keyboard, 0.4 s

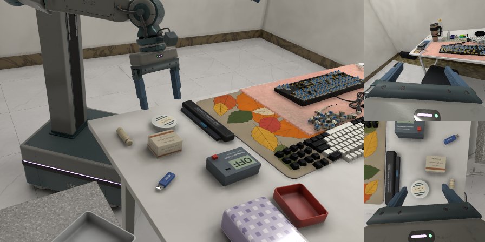R -17 403 748, 22 94 -27, -77 0 -64, 92. L 364 267 1494, 84 29 -45, -53 29 -80, 110. Camera 1241, 4 52 85, 100 -8 0

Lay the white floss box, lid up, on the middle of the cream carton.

R> a2 f10 w20 q1
